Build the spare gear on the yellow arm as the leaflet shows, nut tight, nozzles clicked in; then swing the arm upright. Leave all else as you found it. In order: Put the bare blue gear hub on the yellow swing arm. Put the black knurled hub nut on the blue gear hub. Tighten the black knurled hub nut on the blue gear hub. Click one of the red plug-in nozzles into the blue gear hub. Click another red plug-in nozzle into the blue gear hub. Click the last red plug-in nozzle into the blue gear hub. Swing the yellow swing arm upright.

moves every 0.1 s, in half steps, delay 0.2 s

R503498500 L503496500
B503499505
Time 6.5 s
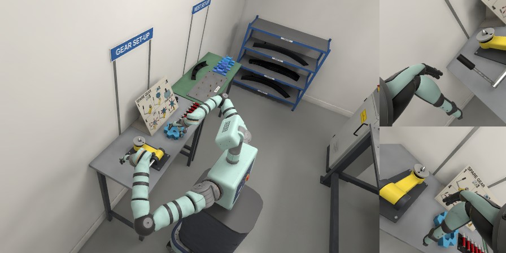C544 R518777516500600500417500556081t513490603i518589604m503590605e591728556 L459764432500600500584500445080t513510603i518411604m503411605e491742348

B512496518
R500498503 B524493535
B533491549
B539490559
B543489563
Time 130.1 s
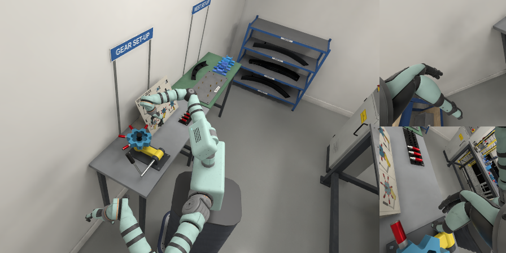C544 R486777533483598495598518512031t513518604i518561605m503562606e535726555 L441764358500600500599500488080t513510603i518411604m503411605e513741302

R573528598502470494500
R575528599505468493500
R575526599506466495500
R575524599506466495500
R575524596506466495500
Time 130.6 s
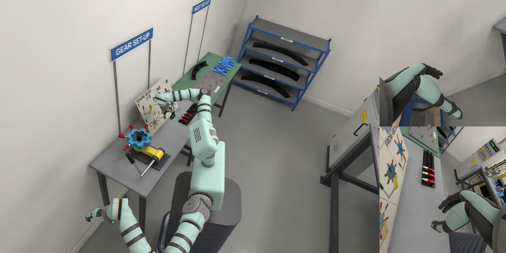C544 R505785561490599492591513541031t513518604i518561605m503562606e558726559 L441764359500600500599500488080t513510603i518411604m503411605e513741302

R576524597506464495500
R576522597508464496500
R577520595507462497500
R577520595508462499500e559500482
R577520595509462497500e554504482
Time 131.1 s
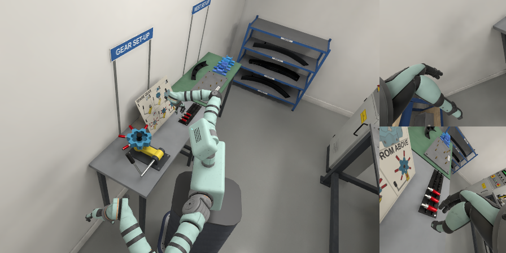C544 R526793588497600493573507569031t513518604i518561605m503562606e577725557 L441764359500600500599500488080t513510603i518411604m503411605e512741302

R575522589508464499500e543506484
R560534571507470500500e530510489
R543544550507478500500e511510498
R525542527e498508503
R509532509e488502506
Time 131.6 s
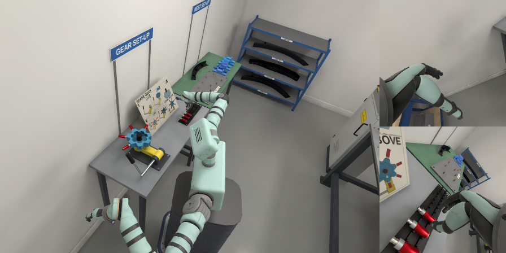C544 R545803612500600499546501589031t513518604i518561605m503562606e590727553 L441764359500600500599500488080t513510603i518411604m503411605e512741302

R503516502502498501500
R503502500
hold
hold
hold
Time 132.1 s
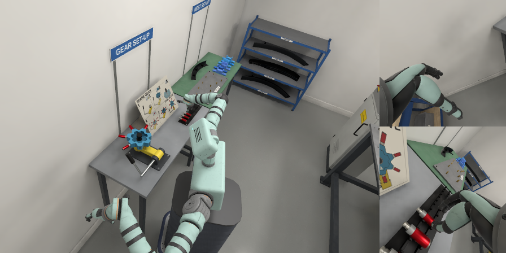C544 R546808613500600500544500590031t513518604i518561605m503562606e588727553 L441764359500600500599500488080t513510603i518411604m503411605e512741302

hold
R500496497
hold
R500496497
hold
R501498498
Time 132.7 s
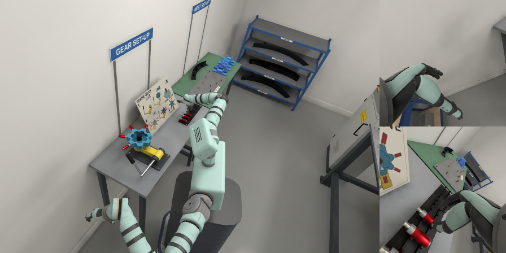C544 R545807613500600500544500590031t513518604i518561605m503562606e588727553 L441764359500600500599500488080t513510603i518411604m503411605e512741302

hold
R503502500
R503510500
R501524498e477496508
R501536498e468492512
R501536498e468496512
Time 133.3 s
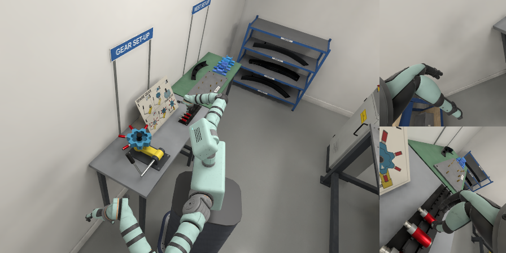C544 R545809613500600500545500590031t513518604i518561605m503562606e588727554 L441764359500600500599500488080t513510603i518411604m503411605e512741302

R501528498
R504516498
R504504498
hold
hold
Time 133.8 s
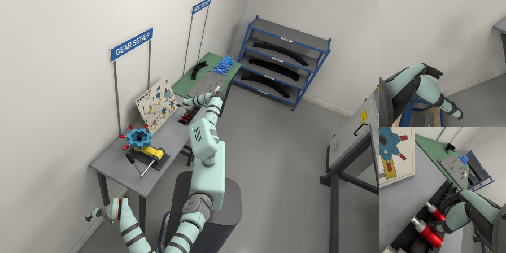C544 R545818613500600500545500590031t513518604i518561605m503562606e581727556 L441764359500600500599500488080t513510603i518411604m503411605e512741302

hold
Rt500504500i500496500m500494499
hold
R501496498i500496500m500495500
Rt500503500i500501500m500496500
Rt500503500m500496500
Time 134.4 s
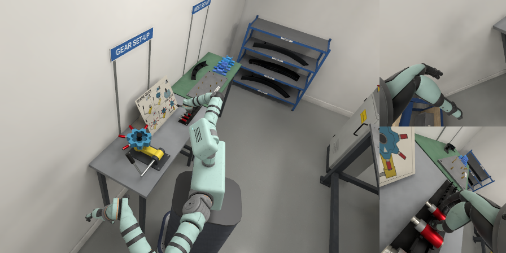C544 R545818613500600500544500590024t513521604i518558605m503557605e581727556 L441764359500600500599500488080t513510603i518411604m503411605e512741302

Rm500495500
Rt500503500m500501500
Rt500503500m500501499
Rt500503500m500501499
Rt500503500
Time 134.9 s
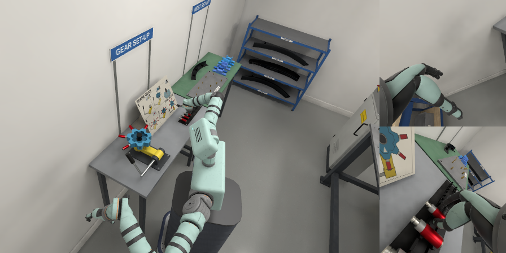C544 R545818613500600500544500590020t513525604i518559605m503555605e581727556 L441764359500600500599500488080t513510603i518411604m503411605e512741302

Rt500503500
Rt500499500
Rt500508498i499494499m500497499
Rt501517494i499488497m501494498
Rt502523490i499484495m501492497
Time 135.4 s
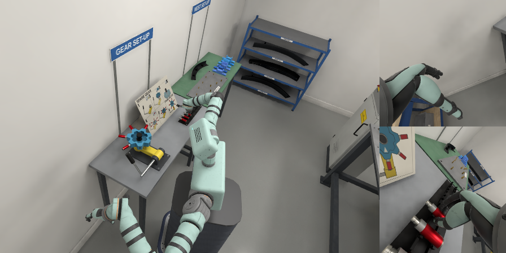C544 R545818613500600500544500590019t513526604i518560605m503556605e581727556 L441764359500600500599500488080t513510603i518411604m503411605e512741302

Rm500491497
R500490500t502522491m500490497
R500476500t502521491
R498462496500502500500
R493448485499504502500m500490496
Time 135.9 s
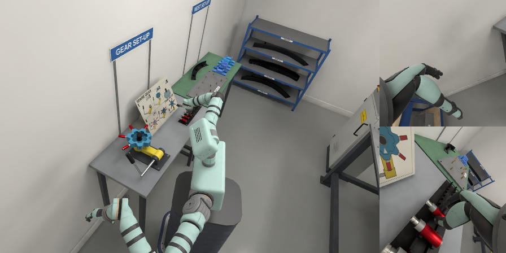C544 R545816613500600500544500590013t513529604i517555604m503555605e582726556 L441764359500600500599500488080t513510603i518411604m503411605e512741302

R479450463496508502500t502519492i500489497m500491496
R463462438495514504500t502521491i500488496m500490496
R450472418493520507500
R443476407490522508500m501491496
R439476402490524508500t501521491e482506509
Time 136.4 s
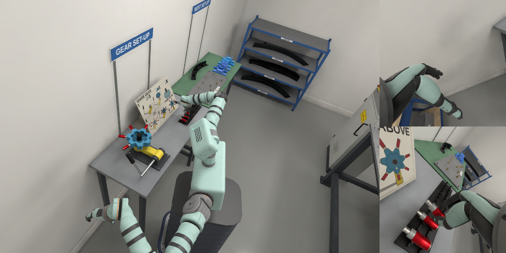C544 R539806603497600497552504585013t514529604i517555604m503555605e586724554 L441764359500600500599500488080t513510603i518411604m503411605e512741302

R441474400490524508500e475510512
R442472398490522508500e472506512
R444470398491522509500
R447468397493520507500
R451466395493518507500
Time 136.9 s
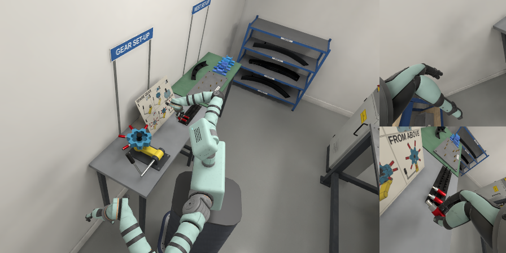C544 R522799575488599491568515572013t514529604i517555604m503554605e581724555 L441764359500600500599500488080t513510603i518411604m503411605e512741302

R452462394494518508500
R455460393495516507500
R457460394495514507500
R460458394495514507500
R461456395495514507500
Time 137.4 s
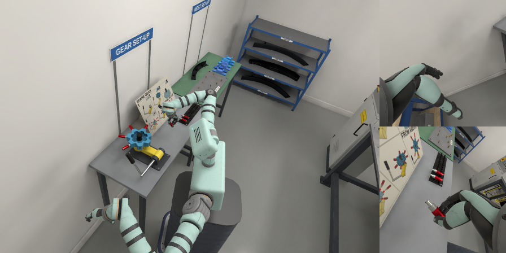C544 R508789547479597491578522559013t514529604i517555604m503554605e568725558 L441764358500600500599500488080t513510603i518411604m503411605e512741302

R461458395497512508500e410492493
R458464393497512508500
R456470391494514508500
R452480391493516510500
R447490395491518513500t500521491
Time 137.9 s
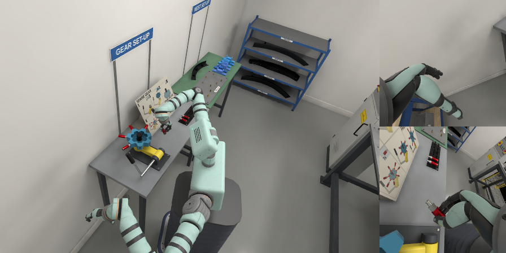C544 R495778515471595492583530547013t514529604i517555604m503554605e539724556 L441764358500600500599500488080t513510603i518411604m503411605e512741302

R442506398490520515500
R438522403489520519500
R438534408488520521500
R437540415487520522500
R444542429490518522500
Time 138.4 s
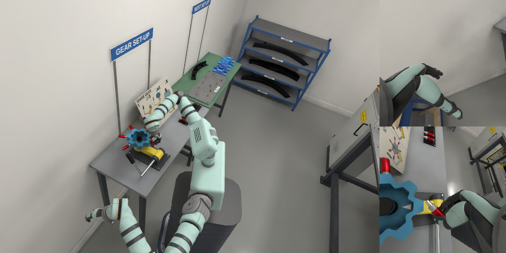C544 R478782487455589492584545529013t513529604i517555604m503555605e513730544 L441764358500600500599500488080t513510603i518411604m503411605e513741302

R456540452493514517500
R470534479495508511500
R486526502497504508500
R495518511
Rt499518493i501490498
